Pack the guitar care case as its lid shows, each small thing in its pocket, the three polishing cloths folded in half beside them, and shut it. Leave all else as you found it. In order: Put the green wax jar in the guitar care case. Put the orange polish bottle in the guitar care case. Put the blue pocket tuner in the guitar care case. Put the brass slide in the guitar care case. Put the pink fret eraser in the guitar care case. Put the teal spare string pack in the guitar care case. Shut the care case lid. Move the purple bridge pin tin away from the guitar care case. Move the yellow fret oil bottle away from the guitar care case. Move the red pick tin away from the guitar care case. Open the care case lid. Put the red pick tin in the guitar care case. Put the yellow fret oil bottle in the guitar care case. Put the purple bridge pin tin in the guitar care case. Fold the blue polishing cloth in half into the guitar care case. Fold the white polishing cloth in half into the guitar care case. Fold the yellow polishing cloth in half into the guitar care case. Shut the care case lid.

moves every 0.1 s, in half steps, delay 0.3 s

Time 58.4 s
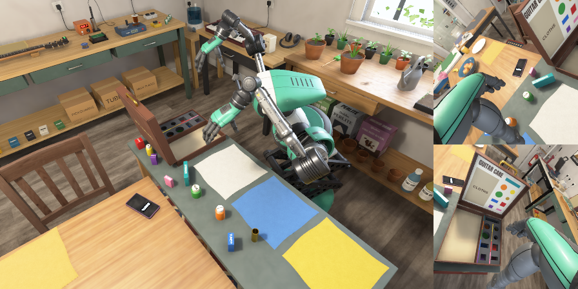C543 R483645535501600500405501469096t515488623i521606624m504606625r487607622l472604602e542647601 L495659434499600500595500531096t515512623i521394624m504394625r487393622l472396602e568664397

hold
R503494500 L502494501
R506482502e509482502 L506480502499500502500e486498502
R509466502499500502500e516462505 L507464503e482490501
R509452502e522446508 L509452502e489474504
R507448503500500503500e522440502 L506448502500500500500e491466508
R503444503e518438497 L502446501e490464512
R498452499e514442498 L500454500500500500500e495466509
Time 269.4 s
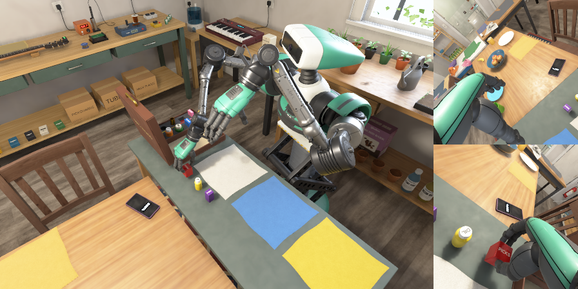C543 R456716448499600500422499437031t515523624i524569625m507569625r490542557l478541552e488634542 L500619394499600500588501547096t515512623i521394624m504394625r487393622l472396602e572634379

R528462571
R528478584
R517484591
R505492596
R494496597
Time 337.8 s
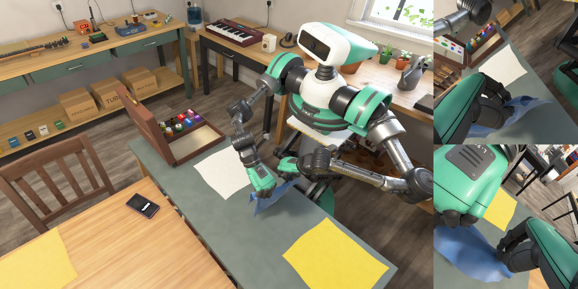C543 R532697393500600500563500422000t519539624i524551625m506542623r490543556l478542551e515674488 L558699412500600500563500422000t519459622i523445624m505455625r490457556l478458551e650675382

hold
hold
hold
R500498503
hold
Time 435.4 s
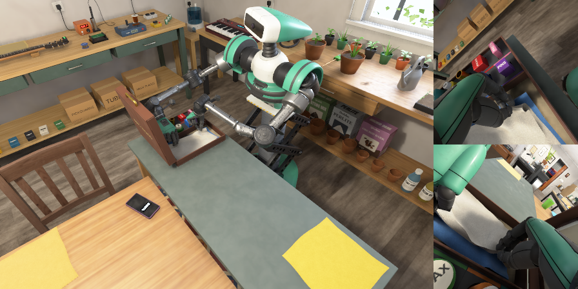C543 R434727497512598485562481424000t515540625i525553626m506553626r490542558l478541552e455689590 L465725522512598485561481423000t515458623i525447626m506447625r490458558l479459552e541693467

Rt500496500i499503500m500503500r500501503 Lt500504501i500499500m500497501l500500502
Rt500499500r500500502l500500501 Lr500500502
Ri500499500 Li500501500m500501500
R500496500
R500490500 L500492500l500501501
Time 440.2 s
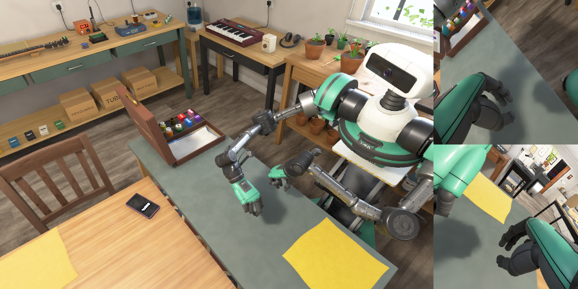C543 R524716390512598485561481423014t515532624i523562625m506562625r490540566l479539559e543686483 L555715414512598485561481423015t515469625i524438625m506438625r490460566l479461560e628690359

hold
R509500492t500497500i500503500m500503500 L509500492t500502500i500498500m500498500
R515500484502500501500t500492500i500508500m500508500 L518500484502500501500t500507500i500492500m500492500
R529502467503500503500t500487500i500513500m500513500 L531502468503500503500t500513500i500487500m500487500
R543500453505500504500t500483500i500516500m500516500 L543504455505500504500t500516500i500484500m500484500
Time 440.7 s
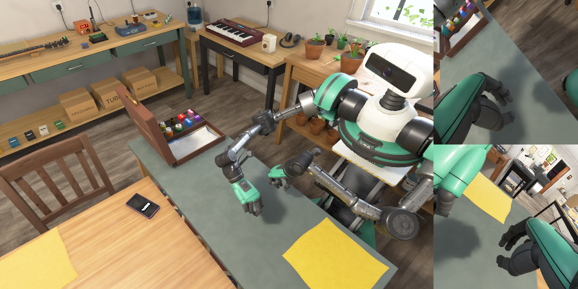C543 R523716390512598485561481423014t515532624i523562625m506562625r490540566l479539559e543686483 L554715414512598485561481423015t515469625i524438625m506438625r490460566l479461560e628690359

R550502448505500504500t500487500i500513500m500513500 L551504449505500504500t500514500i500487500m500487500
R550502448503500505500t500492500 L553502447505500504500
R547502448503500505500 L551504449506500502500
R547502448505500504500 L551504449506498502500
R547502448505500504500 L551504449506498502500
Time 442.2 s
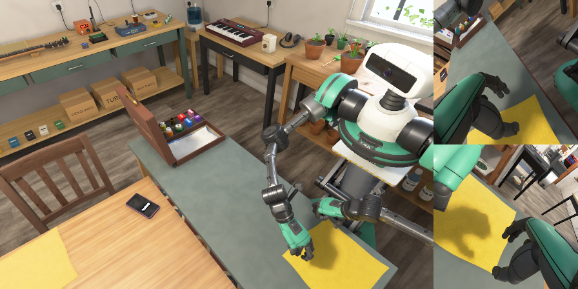C543 R559719351502600498563497422055t515512624i523582625m506582625r490540566l479539559e552684449 L592719376501600498563497422056t515489625i524418625m506418626r490460566l479461560e684692336

R538534459500500500500 L539534457503500500500
R533536465 L534536461
R528534471 L528532469500500500500
R521524481 L520524478
R512514489e505494491 L513514487
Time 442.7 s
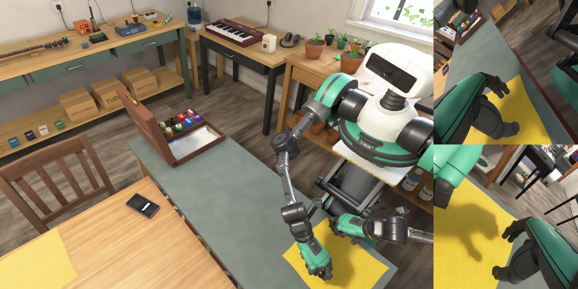C543 R569725341500600500563500422055t515512624i523582625m506582625r490540566l479539559e559683440 L603724365500600500563500422056t515489625i524418625m506418626r490460566l479461560e698687336

R504506495e498492496 L505506494
hold
hold
hold
hold
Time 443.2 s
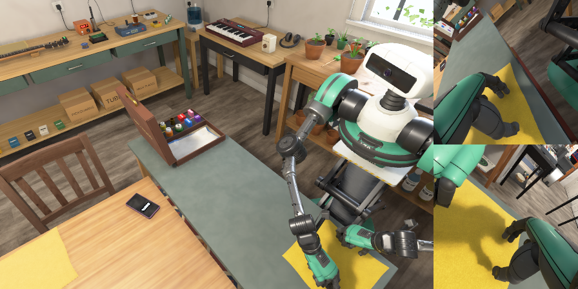C543 R574731336500600500563500422055t515512624i523582625m506582625r490540566l479539559e563683435 L608730360500600500563500422056t515489625i524418625m506418626r490460566l479461560e704684337

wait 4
R502504501 L499502502
R502510501 L497510503
R499514502 L499514504
R499512502 L500512503
R500508500 L500508500
R500510500 L500510500
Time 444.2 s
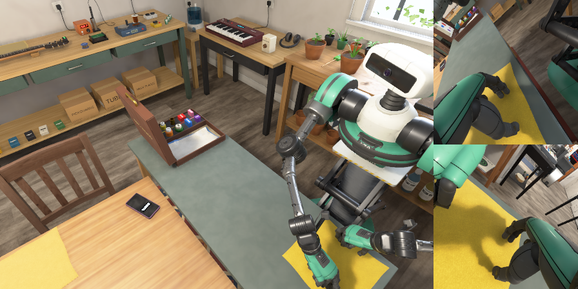C543 R574733336500600500563499422055t515512624i523582625m506582625r490540566l479539559e563684436 L607731360500600500563500422056t515489625i524418625m506418626r490460566l479461560e703685337

hold
Lt500499500
Ri501501500 Lm501499500
L501508498i500499500
Rm501501501
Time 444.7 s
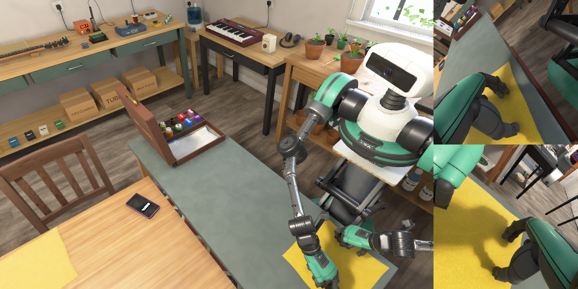C543 R574733336500600499563500422056t515511624i523582625m506582625r490540566l479539559e563684435 L607732360500600500563500422056t515489624i524418625m507418625r490460566l479461560e703686337

R499510502t501501500 Lt501498500i500499500m500499500
hold
Lm500499500
Li500499500
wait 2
Rt500506500i500494500m500495500e497496500 Lt500494500i500505500m500505500
Rt500512500i500489500m500489500 L500508500t500488500i500511500m500511500
Ri500488500m500488500 Li500512500m500512500
R499512502t500501500m500499500 Lt500499500i500512500m500512500
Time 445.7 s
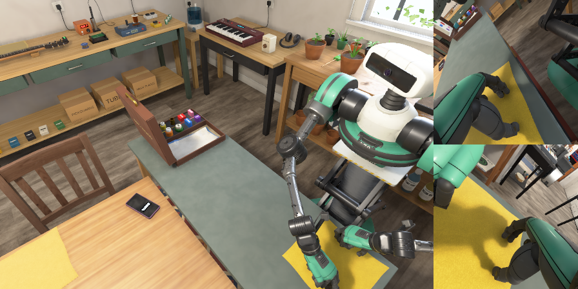C543 R574733336500600499563499422055t515511624i524581625m506582625r490540566l479539559e563683436 L607732360500600500563500422056t515489624i524418625m507418625r490460566l479461560e703685337

Rt501507499i499499499m500499499r500500499 Lt501495500i500502500m499500500
Rt501512499i499498499m500497499r500500497l500501498 Lt501490499i499504499m500501499r500499498l500499498
Rt502515498i499496499m500495499l501500497 Lt501485498i499505498m500501498r500500497l501500497
Rr500500497l501501497 Lt501485498i499506499m500503499l501499497
Rr500500497l501501497 Lr500500497l501499497
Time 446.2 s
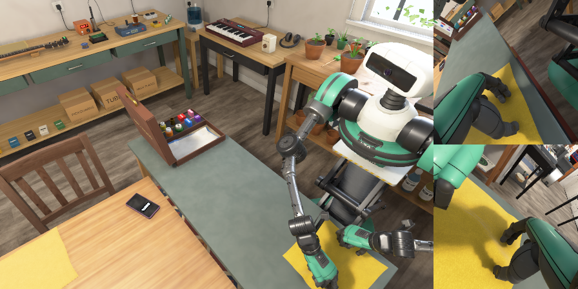C543 R574733336500600499563500422044t514514624i524572625m506575625r490540565l479539559e563683436 L607732361499600500563500422045t514487625i524425626m506429625r490460566l479461559e703686337

Rt501511499i500496500m500498500r500500497 Lt501487498i500503500m500502500r500500497
Rt501510499i500496500m500497500r500500497l500500498 Lt501489499i500504500m500503500r500500497l500500498
Rr500500497l500500498 Lt501493499i500504500m500503500r500500497l500500498
R500510500t501509499i500495500m500497500l500500498 Lt500495500i500504500m500503500l500500498
R500506500i500494499m500497500r500501498l500501498 L503502497t500496500i500505500m500504500r500499497l500499498
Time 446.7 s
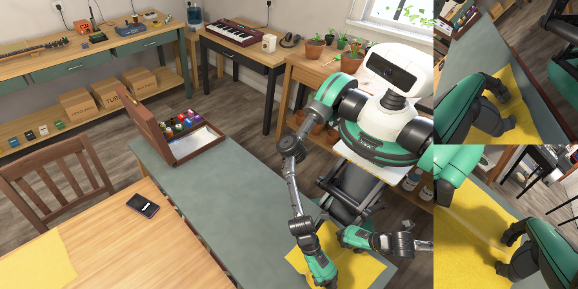C543 R574733336500600499563499422031t515523624i523570625m506570624r490540560l479540555e563683436 L607732361499600500563500422026t515473623i523431625m506434624r491460561l479460555e703686337

R499504502t500506499i500494499m500497499l500501498e494492501 L503500497t500496500l500499498
R497500503t500504499i500494499m500497499r500501498e492488501 L501498498t500496499i500506499m500504500
R497498503t500504499i499494499m500497499r499501499l500501499e493490502 L501496498t499505501i500501500m500496501r499501508l500502507
Rm500498500r499501499 Lt499506502i500498501
Rt500502500i500498500m500498500r499502499 Lm500495501
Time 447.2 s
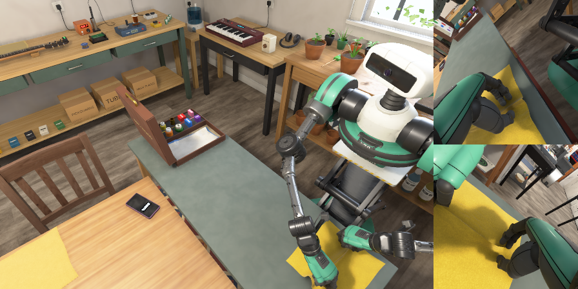C543 R574734336501600500563499422016t516533622i524564624m506565623r490541557l479541552e562682436 L607732360500600500563501422014t516467623i523436625m506439624r491459557l479459552e703685337

Rt499492502i501505501m500503502r500499510l501497509 Li500499500r500500502
Rt499493503i501504502m500503502 Lt500498500i500502499m500500501r500499501
R501496498t499499502i500499501m500498501 L499500502t500494500i500506500m500504500
R503494497r500500502l500500502 L497500503i500504500m500505500
R503494497t500506500i500495500m500495500 Lt500495500i500504500m500505500
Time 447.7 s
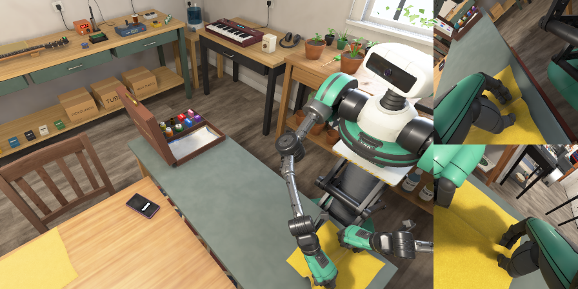C543 R574733336500600500563499422017t515532623i524563624m506565624r490541561l479539556e561681436 L607731360500600500563500422024t515473624i523434625m506434625r490460566l478461559e703685337

Rt500505500i500495500m500496500 Lt500495500i500505500m500505500
Rt500505500i500495500m500496500 Lt500496500m500505500
Rt500504500i500495500m500495500 Lt500496500i500505500m500505500
Rt500504500i500495500m500496500 Lt500495500i500505500m500505500
Rt500505500i500495500m500495500 Lt500495500i500505500m500505500
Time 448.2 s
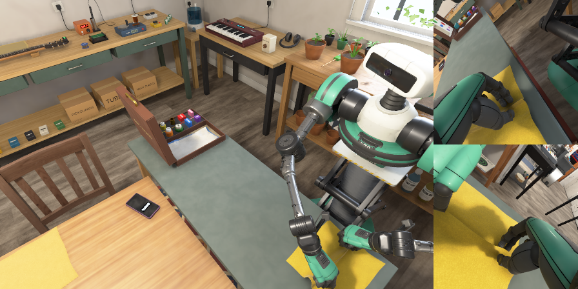C543 R574732335500600500563499422007t515536624i524557625m506559625r490540566l479539560e562681435 L607731361500600500563500422007t515464624i524442626m506441625r490460566l478461559e703686337

Rt500505500i500494500m500495500 Lt500495500i500506500m500505500
R502500501t500506500i500494499m500495500 Lt500494499i500506499m500506499
Rt500507499i500494498m500495500 Lt500493499i500507498m500507499
Rt500504499m500494499 Lt501494498i499504498m500503498
Rt501511496i498494498m499495497l500500499 Lt502485495i497507498m499507496r500500498l500500499
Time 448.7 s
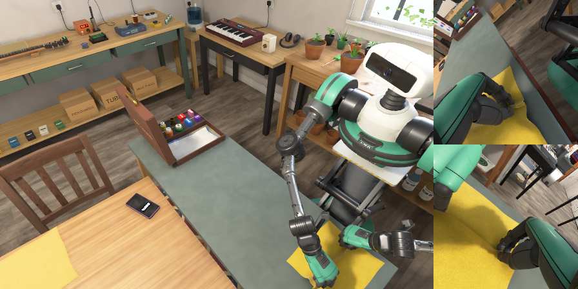C543 R574732335500600500563499422000t515539626i525552626m507553626r490540566l479539560e562681435 L607731361500600500563500422000t514461625i524448626m506447626r490460566l478461559e703686337

Rt502520493i496491497m499492495r500500497l500500498 Lt503477491i496511496m498511493r500500497l501500497
Rt503528489i495487495m498489493l501500497 Lt503473489i496513495m498514493
Rt503528488m499488493r500500497 Lr500500497l501499497
Rr500500497l501501497 Lt505474489r500500497l501499497
hold
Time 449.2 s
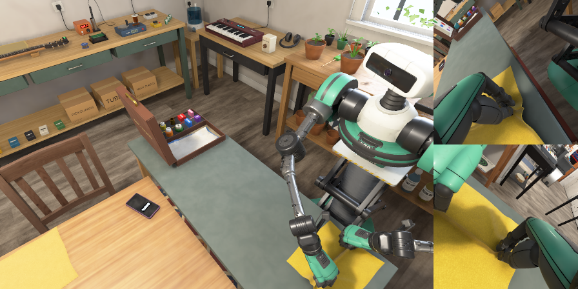C543 R574732335500600500563499422000t515539626i525550626m507551626r490540564l478539558e562681435 L607731361500600500563500422000t513460625i525450626m505448626r490460564l479461558e703686337

Rt502527489r500500497l500500498 Lr500500497l500500498
Rr500500497l500500498 Ll500500498
Rl500500498 L500498500r500499497l500500498
R500494500m496487493r500501497l500501498 L500494500l500499498
R500486500l500501498 L499486502m504512493r500499498
R500474500 L499474502r500499498
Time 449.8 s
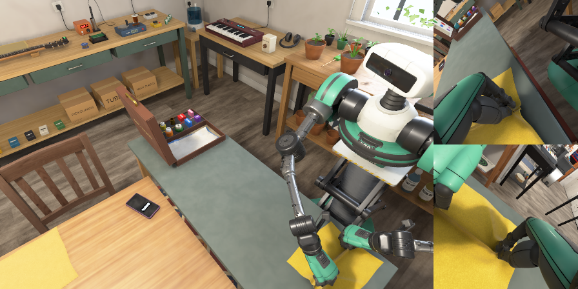C543 R574732335500600500563499422000t515541625i526549625m509552626r490540559l479539554e562681435 L607731361500600500563500422000t511459625i525453625m501449626r490460559l479460553e703686337

R502464501i494488495r500501499l500501499 L499464502l500499499
R499458502l500501499 L499460502r500499499
R496458502t503527489r500501499 L496458502498500499500m498514493r500498499
R495458503498500499500r499501499 L495460503
R493458505497500497500 L493460505497500497500
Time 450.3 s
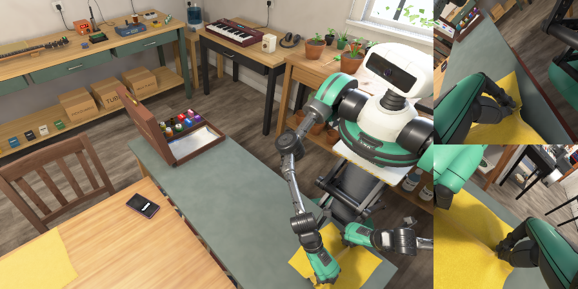C543 R574726336500600500563499422000t515541625i524549625m508552626r490541557l478541551e560678436 L607725361500600500563500422000t513458625i525453625m507447626r490458556l478459551e702684336

R493458505495500496500 L493460505t505474490
R489460507494500495500r500501500 L492460507497502497500t505474489
R489460507494500495500 L491460505495500496500
R489460507494500495500 L489460507495500496500i495511495m496515492
R489460507494500495500 L489460507498500496500
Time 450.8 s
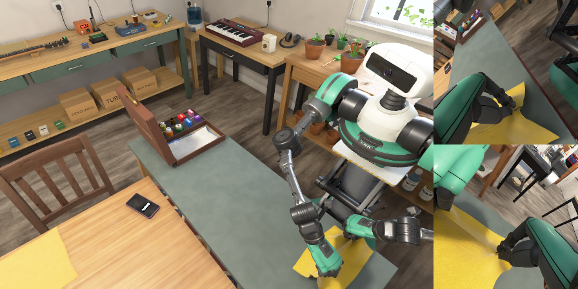C543 R573715336503600497563496422000t514541625i523550625m508552626r489542556l478542551e557676438 L605714361501600498563498422000t513458625i525452625m509447627r490456556l478458551e697683334

R489460507494500495500e486486512 L489460507498500496500t504474489
R489460507494500495500 L492460507497500497500
R489460507494500495500 L492460507497500497500
R492464507495500496500 L492464507495500496500
R491470505495500496500 L493470505
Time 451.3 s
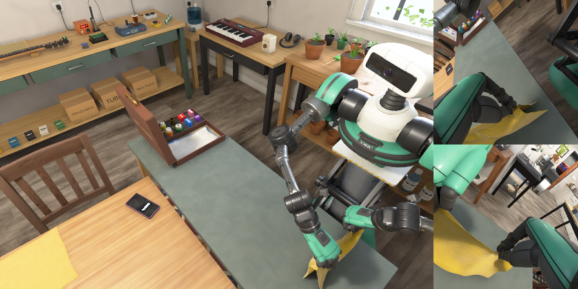C543 R570705338507599491562488423000t514541625i523550625m508552626r490543556l478542551e553673441 L602703363504600495563493422000t514458625i527453625m509447627r490456556l478458551e689683332

R493480505 L495478503498500499500
R497486503498498499500 L496486502
hold
hold
hold
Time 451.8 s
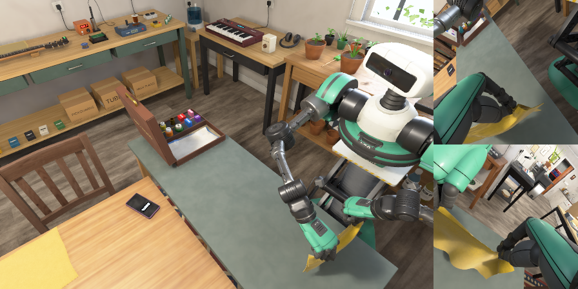C543 R568697339510599487562483423000t514541625i523549625m508552626r490543556l478542551e552672443 L600696364506599492563490423000t514458625i527453625m509447627r490456556l478458551e682682331

hold
hold
hold
hold
hold
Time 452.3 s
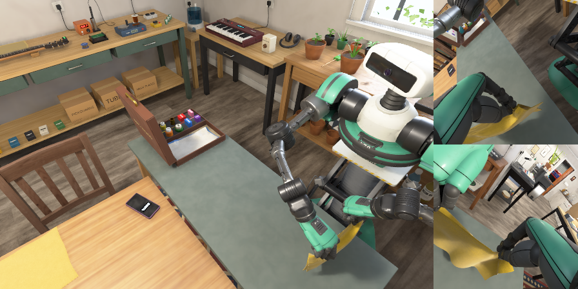C543 R568696339511599487562483424000t514541625i523549625m508552626r490543556l478542551e552672443 L600695364506599492563490423000t514458625i527453625m509447627r490456556l478458551e682682331

hold
hold
hold
B500498500
B500493500
